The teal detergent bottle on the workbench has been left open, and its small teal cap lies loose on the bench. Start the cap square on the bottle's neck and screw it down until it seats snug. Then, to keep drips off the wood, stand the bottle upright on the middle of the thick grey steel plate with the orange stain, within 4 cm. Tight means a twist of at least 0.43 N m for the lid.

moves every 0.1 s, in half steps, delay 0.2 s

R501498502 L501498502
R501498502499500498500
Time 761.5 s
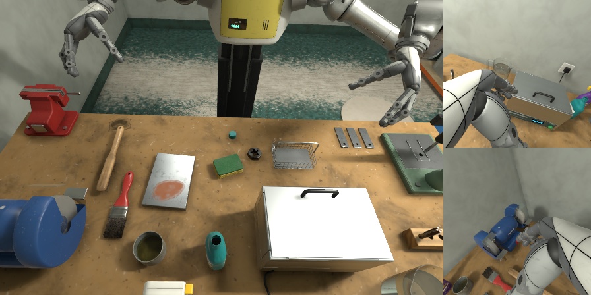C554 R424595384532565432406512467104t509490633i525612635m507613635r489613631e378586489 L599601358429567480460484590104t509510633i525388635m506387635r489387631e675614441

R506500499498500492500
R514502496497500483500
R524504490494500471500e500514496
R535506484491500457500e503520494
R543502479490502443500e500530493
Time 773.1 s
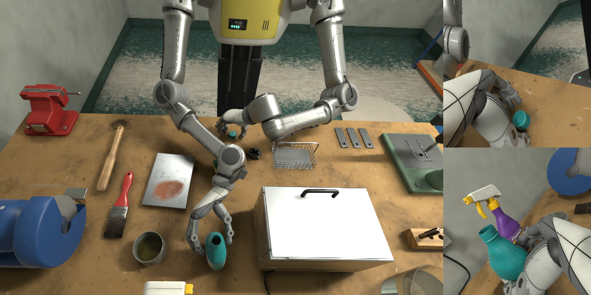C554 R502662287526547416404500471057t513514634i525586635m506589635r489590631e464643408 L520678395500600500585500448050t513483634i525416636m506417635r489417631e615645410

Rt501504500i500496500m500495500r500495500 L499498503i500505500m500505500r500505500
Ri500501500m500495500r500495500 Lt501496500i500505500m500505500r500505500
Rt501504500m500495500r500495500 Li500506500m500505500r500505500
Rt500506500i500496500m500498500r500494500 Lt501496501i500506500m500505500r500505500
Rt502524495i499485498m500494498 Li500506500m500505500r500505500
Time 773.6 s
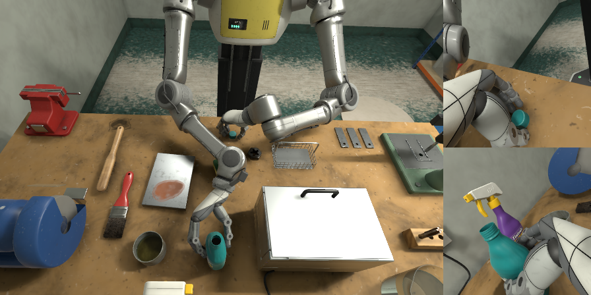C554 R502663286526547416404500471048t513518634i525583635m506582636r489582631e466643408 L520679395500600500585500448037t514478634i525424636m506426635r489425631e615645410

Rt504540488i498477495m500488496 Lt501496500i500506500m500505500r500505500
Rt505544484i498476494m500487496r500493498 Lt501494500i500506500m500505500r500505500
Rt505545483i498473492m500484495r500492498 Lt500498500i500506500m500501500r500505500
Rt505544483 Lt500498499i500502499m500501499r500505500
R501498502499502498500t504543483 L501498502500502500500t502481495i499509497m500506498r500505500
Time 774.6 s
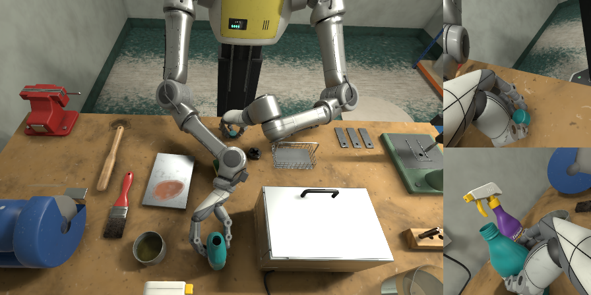C554 R503663286525547416404500471041t514522634i525579635m507580635r489578631e467643408 L520678395500600500585500448018t516468633i534436635m507432636r489438631e615645410

R505444516498494501500t504544482 Lt505462483i487523489m499518492
R509440534500486500500t504544483 Lt504470488i488521491m499515494
R515450556500474500500t504544483e438510520 Lt504471489i494524490m500513494
R517464571500466500500t504544483e423514531 L499490503t504471489m502512495
R519472575500462500500t504544482e424514536 L499476503t504471489
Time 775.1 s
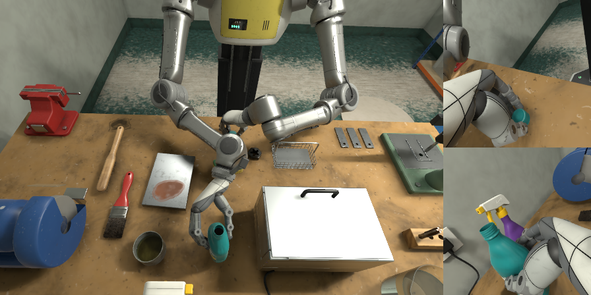C554 R505651293534547419408500461041t514522634i525580635m507580635r489578631e458644411 L520679395500600500585500448020t516468633i525431636m504433636r489440631e615645410

R520478577499462498500t504544483e429510537 L501450502t504471489
R522484577499462498500t504544483e431506536 L507422500500498500500t504470489i493525490
R522488577498462501500t504544483e434502534 L516406495500492500500t504469488i493525489m501513494
R523494575500462500500t504544483e438498532 L526398489500486500500t504466487i494527489m501514494
R523496575500462500500t504544483e439492531 L536398486500482500500t505462483i496530487m501515493
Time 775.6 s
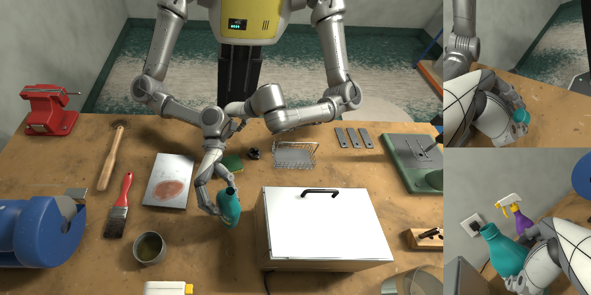C554 R511646313559547435426500432041t514522634i525580635m507580635r489578631e438647421 L521663394500600500587500450020t515469634i525432636m505433636r489440631e617639406

R523496575500462500500t504544483m499485496e441486530 L542400485500480500500t506458481i496532486m500516493
R524498576500462500500t504544483e443482529 L545400483502480499500t506458481
R523498575500462500500t504544482e445478525 L544400481502480499500t505459480i496532485
R523500575500462500500t504544482e448474521 L540402477500478500500t505459481m501517492
R523498575502462499500t504544482e449470516 L536402470500474500500t505460481
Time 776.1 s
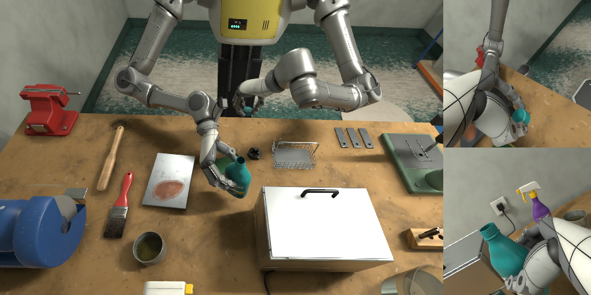C554 R518646332576547456450500413041t514522634i524580635m506580635r489577631e426645428 L531639390500600500594500465020t516468634i527432636m504433636r489440631e623629401

R523500575502462499500t503544482e454468513 L519416457500470500500t505460481
R523502575500462500500t503544482e457464509 L491438441500468500500t505459481
R524504572499462498500t503544482e461462504 L473460439499472498500t505459481
R523504570500462500500t503544482e466460501 L475480454499480498500t505459481
R524504572500464500500t503544482e472458496 L485492474500490500500t505460481
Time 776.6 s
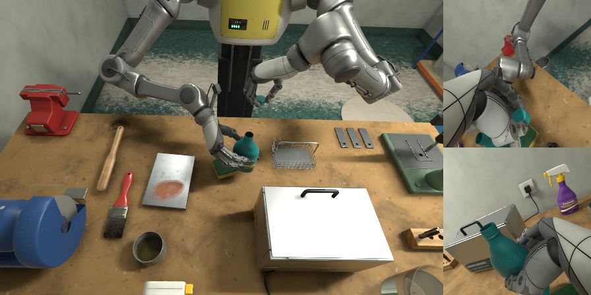C554 R524647352587547484482500402041t514522634i524580635m506580635r489577631e413638433 L535617377500600500600500491020t516468634i525432636m504433636r489440631e627614395

R525504571502466499500t503544482 Lt504460481
R521504560502470499500t503544482 L501498502498498501500t504460481
R514500540500478500500t503544482 Lt504460481
R506500522500488500500t503544482 Lt504460481
R502500508t503544482 Lt504460481
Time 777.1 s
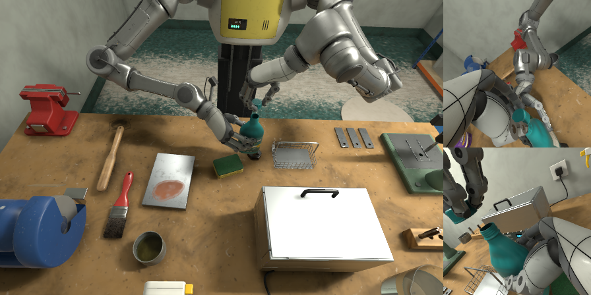C554 R531648370588547510512500401041t514522634i524580635m506580635r489577631e406629433 L532615372500600500600500498020t516468634i525432636m504433636r489440631e623611392

Rt503544482 Lt504460481
Rt502544482 Lt504460481
Rt502544482 Lt504460481
Rt502544482 Lt503460481
Rt502544482 Lt503460481i495533484
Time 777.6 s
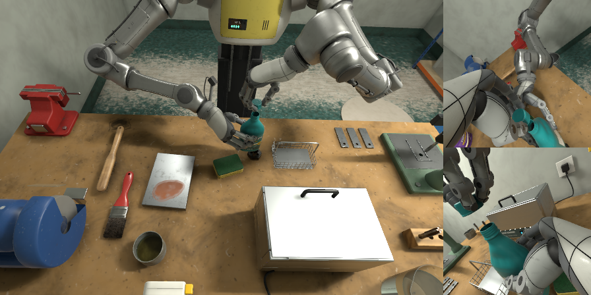C554 R531649372587547513515500401041t514523634i524580635m506580635r489577631e406627432 L532616372500600500600500498020t516468634i525432636m504433636r489440631e623611392

R502498503t502544482 Lt503460481
Rt502544482 Lt503460481
Rt502544482 Lt503460481
Rt502544482m500485495 Lt503460481
Rt502544482 Lt503460482i493533484
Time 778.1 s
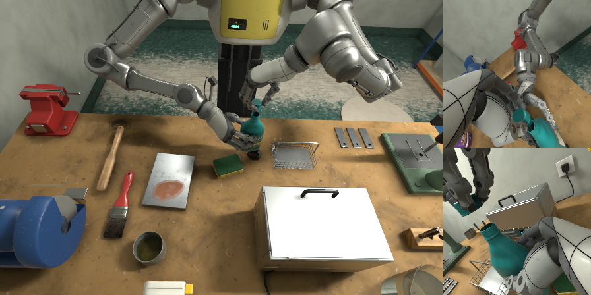C554 R531649372587547513515500401041t514523634i524580635m506580635r489577631e406627432 L532616372500600500600500498019t516468634i528432636m505433636r489440631e623611392

Rt502544482 L501500502t503460481
Rt502544482 L504510500t503460481
Rt502544482 L506518499t503460481
Rt501544482 L506518499t503460482
Rt501544482 L503514501t503460482
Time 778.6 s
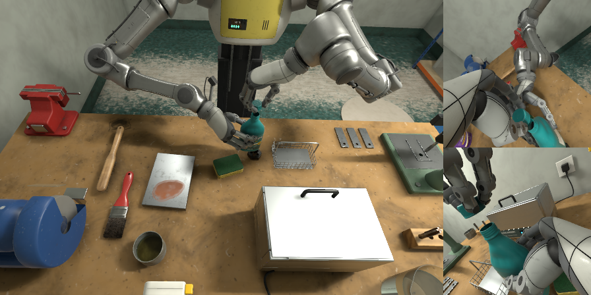C554 R531649372587547513515500401041t514522634i524580635m506580635r489577631e406627432 L532617372500600500600500498019t516468634i526432636m504433636r489440631e624611393

Rt501544482 L502512503t503460481
Rt501544482 L502512503t503460481
Rt501544482 Lt502460481m502517492
Rt501544482 Lt502460481
Rt501544482 Lt502460481m501516492
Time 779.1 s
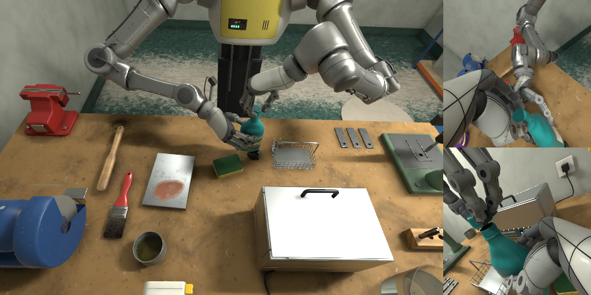C554 R531649372587547513515500401041t514522634i524580635m506580635r489577631e406627432 L533621371500600500600500498020t515468634i526432636m505433636r489440631e625614394

Rt501544482 Lt502459482m500515493
Rt501544482r500494499 L499500503t502459482
Rt501544482 L499502503t502460482m500516493
Rt501544482 L501506502t502459482
Rt501544482r500493499 L501508502t502459481
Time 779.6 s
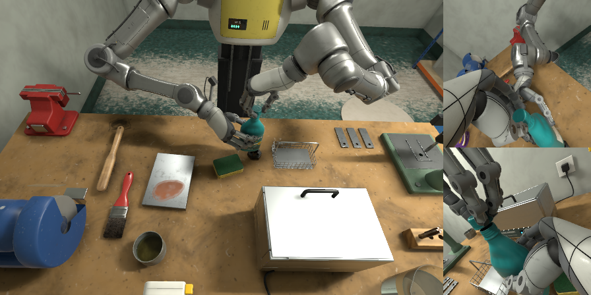C554 R531649372587547513515500401041t514522634i524580635m506580635r489578631e406627432 L532622371500600500600500498020t515469634i526432636m506433636r489440631e625614394

Rt500544482 L502506503t502460481
Rt500544482 L502506503t502460481i495533483
Rt500544482 L502508503t502460481
Rt500544482 L501508502t502460482
Rt500544482 Lt502459481i495532484
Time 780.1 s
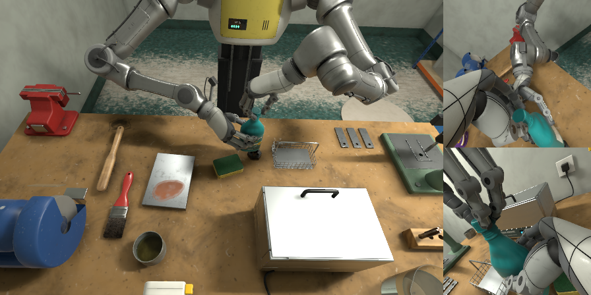C554 R531649372587547513515500401041t514522634i524580635m506580635r489577632e406627432 L532623371500600500600500498020t515469634i526432636m505433636r489440631e625615395

Rt500544482r500492498 L502504503t502458481
Rt500544482 Lt502459481i495532484
Rt500544482 Lt502459481i494532484
Rt500544482r501493498 L502498503t502459481
Rt500544482 L502492503t502459481
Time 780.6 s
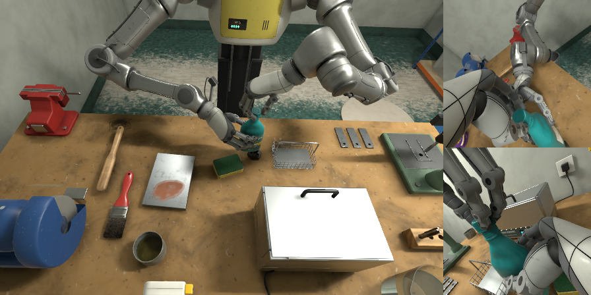C554 R531649372587547513515500401041t514522634i524579635m506580635r488577632e406627432 L532624371499600500600501498020t515469634i527433636m506433636r489440631e625616395

Rt500544482 L502488503t502459481
Rt500544483 L501488502t502459481
Rt499544483 Lt502459481
Rt499544483 Lt502459481
Rt499544483 L502498503t502459481
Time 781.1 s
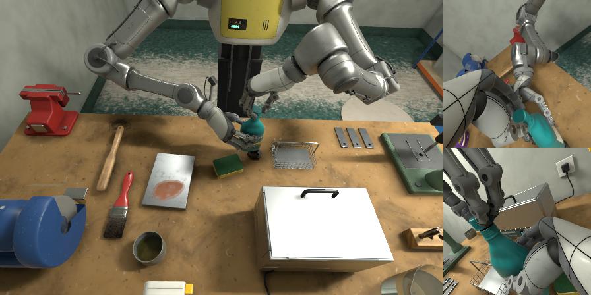C554 R531649372588547513515500401041t514522634i524579635m506580635r489577631e406627432 L532622371500600500600500498020t515469634i526433636m505433636r489440631e625614394

Rt499544483 Lt502459482
Rt499544483 Lt502459482
Rt499544483 Lt502459482
Rt499544483 Lt502459481
Rt499544483 L500502504t502459481
Rt499544483 L500506504t502459481
Rt499544483 L500508504t502459482
Rt499544483 L501506502t502459482
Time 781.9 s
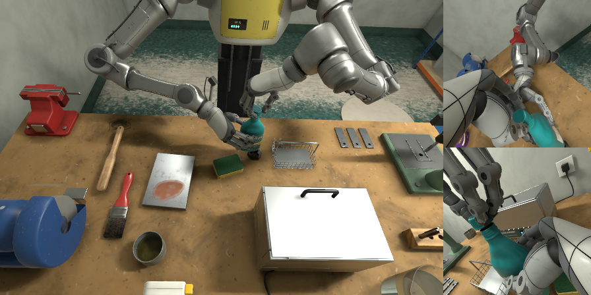C554 R531649372587547513515500401041t514522634i524579635m506580635r489577631e406627432 L532622371500600500600500498020t515470634i526433636m505433636r489440631e625614394

Rt499544483 L501508502t502459482
Rt499544483 Lt501459482
Rt499544483 L502502503t501459482
Rt499544483 Lt501459481
Rt498544483 Lt501459481
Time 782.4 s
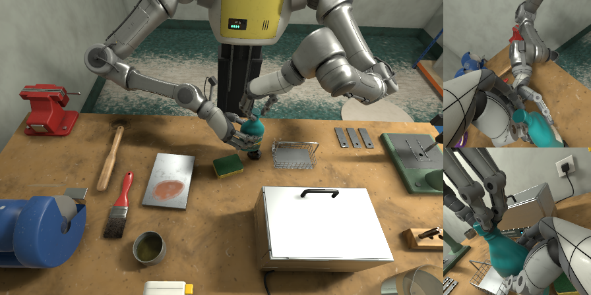C554 R531649372587547513515500401041t514522634i524579635m506580635r489577631e406627432 L532624371500600500600500498020t515470634i526433636m505433636r489440631e625616395

Rt498544483 Lt501459482
Rt498544483 L502500503500514500500t501459482
Rt498544483 L502504503500536500500t501459482
Rt498544483 L499506503500558500500t501459482
Rt498544483 L499504503500578500500t501459482e448494479
Rt498544483 L502502503500586500500t501459482
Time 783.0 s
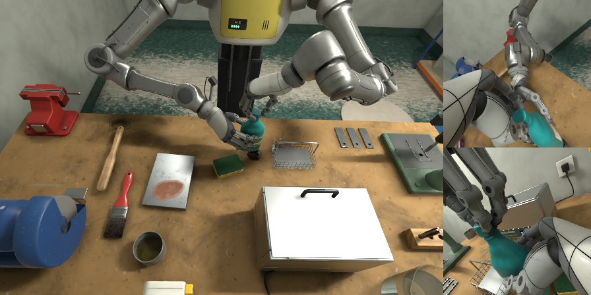C554 R531649372587547513515500401041t514522634i524579635m506579635r489577631e406627432 L533625372500600500599500486020t515470634i526433636m505433636r489440631e624616394

Rt498544483 L502500503499582498500t501458481e456456473
Rt498544483 L500500504499584498500t501458481e466420466
Rt498544483 L502500503499596498500t501458481e462392462
Rt498544483i499475493 L504500502497606499500t501458481e446384464
Rt498544483 L503500501497610499500t501458481e435384473
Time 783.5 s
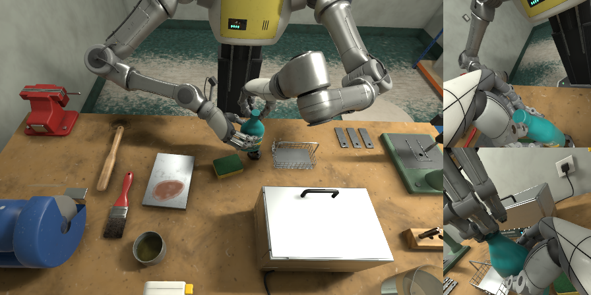C554 R531649372587547513515500401041t514522634i524579635m506579635r489577631e406627432 L532626372500600501562501421020t515470634i525433636m505434636r489440631e612607388

Rt498544483 L501500502499610498500t501459481e427384483
Rt498544483e500494496 L502500503499610498500t501459481e426380492
Rt498544483r500493499 L504500502498610501500t501459481e427378501
Rt498544483 L504500502498612501500t501459481e431378513
Rt498544483 L503500501497612499500t501459482e434374525
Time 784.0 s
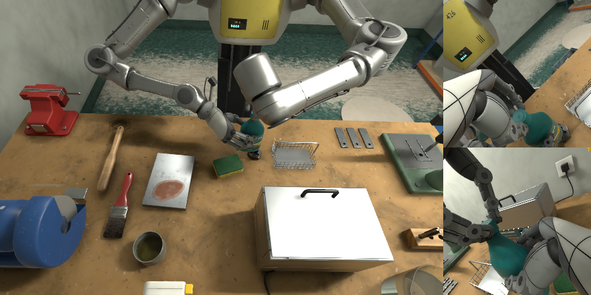C554 R531649372587547513515500401041t514522634i526579635m506580635r489577631e406627432 L532626372500600501466501406020t515470634i525433636m505434636r489440631e596575382

Rt498544483 L503500501497612499500t501459481e437376535
Rt498544483 L504500502498612501500t501458481e458406532
Rt498544483 L505500501500610500500t500458481
Rt498544482 L504500500500610500500t500458481
Rt498544482 L502500499500610500500t500458481
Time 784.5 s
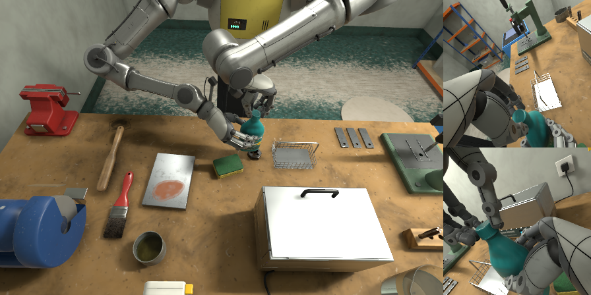C554 R531649372587547513515500401041t514522634i526579635m506580635r489577632e406627432 L533626372500600500402500482020t515470634i525433636m505434635r489440631e581543388

Rt497544482i497474492 L501500502500610500500t500458481
Rt497544482 L499500503498610501500t500458481
Rt497544483m500485496 L502500503499602503500t500458481
Rt497544482 L502500503501588502500t500458481
Rt497544482 L504500502500560500500t500458481
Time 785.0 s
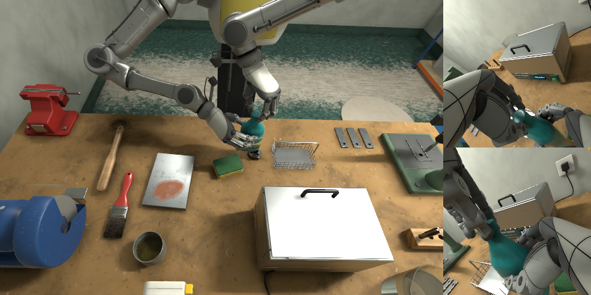C554 R531649372587547513515501401041t514522634i525580635m506580635r489577632e406626432 L532626371500600500442500581020t515470634i525433636m505434635r489440631e594533392

Rt497544482 L503500501500526500500t500458481
Rt497544482r500492498 L501500502t500458481
Rt497544482m500485495 Lt500458481
Rt497544482 Lt500458481
Rt497544482 Lt499478493i497517494m501508497
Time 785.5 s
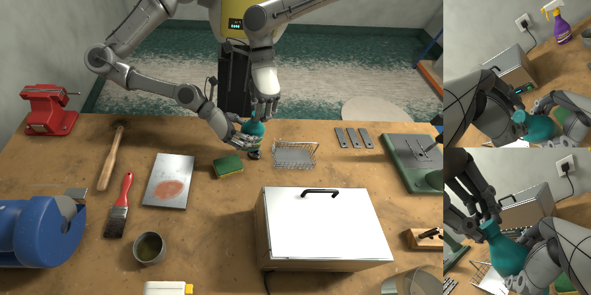C554 R531649372587547513515500401041t514522634i525580635m506580636r489577632e406627432 L533626371501600500475500597020t515470634i525433636m505434635r489440631e600532393

Rt497544482r500493498 L504500502500498500500t500499500i500501500m500501500
Rt497544482 L504500502500486500500t500501500i500499500m500499500r500499500
Rt497544482 L501500502500468500500
Rt497544482 L498500501500442500500t500500499i499499500m500499500r500498500
Rt497544482 L498500501500412500500m500498500r500498500
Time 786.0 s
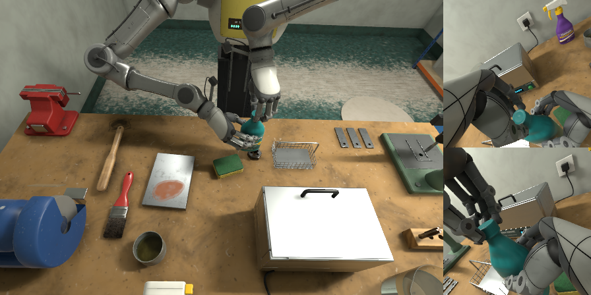C554 R531649372587547513515500401041t514522634i525580635m506580636r489577631e406627432 L533626371500600500470500596023t515472634i526432636m505433636r489440631e599532393

Rt497544482 L498500501498394501500t500502500i500495500m500495500r500495500
Rt497544482 L500500500500388500500t499504500i500492500m501492500r500489500
Rt497544482 L504500500500388500500t499506500i500491499m501490500r500487500e455540487
Rt497544482 L504500500500388500500i499492499m501491500r500488500e458524495
Rt497544482 L504498500499388498500r500490500
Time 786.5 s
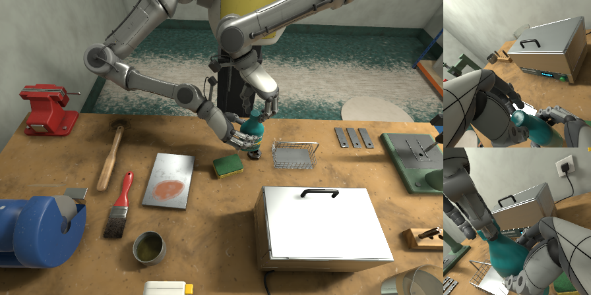C554 R531649372588547513515500401041t514522634i525579635m507580636r489577631e406627432 L532627371500600500411500545032t514475634i526426636m505427636r489433631e585539390

Rt496544483 L504496500500390500500i500498500e495536487
Rt496544483 L507498500501390502500
Rt496544483 L510500501500390500500
Rt496544482 L510500501500402500500
Rt496544482 L508498502501426502500
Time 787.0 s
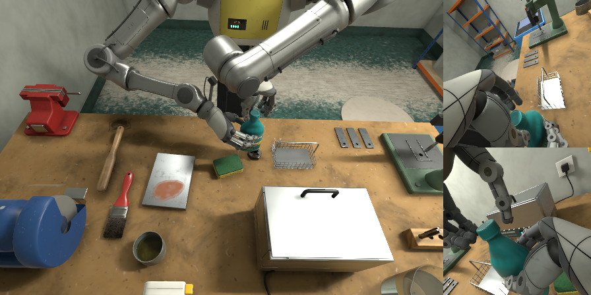C554 R531649372588547513515500401041t514522634i525579635m507579635r489577631e406627432 L533627370500600500416500446045t514480634i525419635m506419636r489419631e582546387

Rt496544483 L506498503501454502500
Rt496544483 L505498504500480500500
Rt496544483 L502498503
Rt496544482
Rt496544482 L502498503499500503500
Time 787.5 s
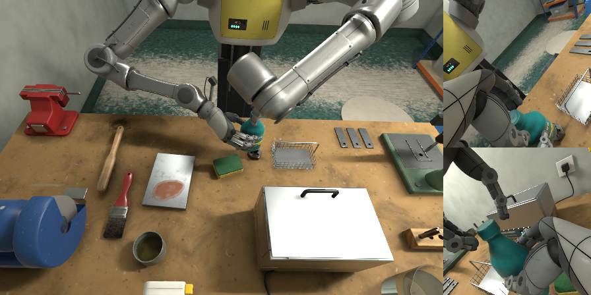C554 R531649372587547513515500401041t514522634i525579635m507579635r489577631e406627432 L534627370501600500460501408045t514480634i525419635m506418636r489418631e590552385

Rt496544483
Rt496544483
Rt496544483 L502500503500502500500t501496500i500503500m500504499r500504500
Rt496544482 L501500502500504500500t501495500i500505500m500506499r500505500
Rt496544482 L501498502t501495500m500505500r500505500
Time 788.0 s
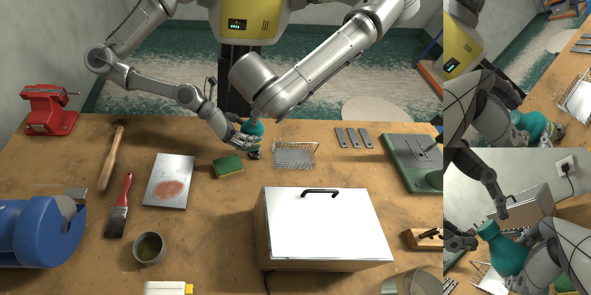C554 R531649372587547513515500401041t514522634i525579635m507579635r489577631e406627432 L534627370500600500461500408045t514480634i525419635m506419636r489419631e591551385

Rt496544483 L502498503500498500500t501496500i500505500m500504500r500505500
Rt496544483 Li500504500m500504500r500505500
Rt496544482 Lt500497500i500504500m500505500r500505500
Rt496544482 Lt500497500i500504500m500499500r500505500
Rt496544482 Lt500497500i500504500r500505500
